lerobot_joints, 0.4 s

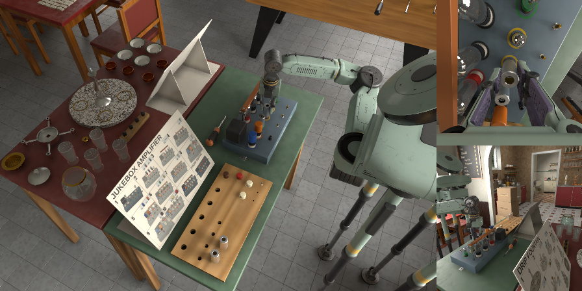R joints 87 102 -77 110 106 -98 -80, 614 -229 98, 0 0 -100, -96 -27 0, 26. Torso joints 620. Base. Camera 303 780 1189, 29 -53 -79, -89 -46 -2
{"j1.pos": 87.1, "j2.pos": 101.8, "j3.pos": -76.8, "j4.pos": 109.6, "j5.pos": 105.8, "j6.pos": -98.2, "j7.pos": -80.4, "grip.pos": 22, "t1.pos": 619.8, "forward.pos": 0.0, "left.pos": 0.0, "turn_left.pos": 0.0}

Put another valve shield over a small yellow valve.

{"j1.pos": 87.6, "j2.pos": 103.1, "j3.pos": -78.3, "j4.pos": 110.0, "j5.pos": 106.5, "j6.pos": -96.1, "j7.pos": -63.9, "grip.pos": 12, "t1.pos": 619.6, "forward.pos": 0.1, "left.pos": 0.0, "turn_left.pos": 0.0}
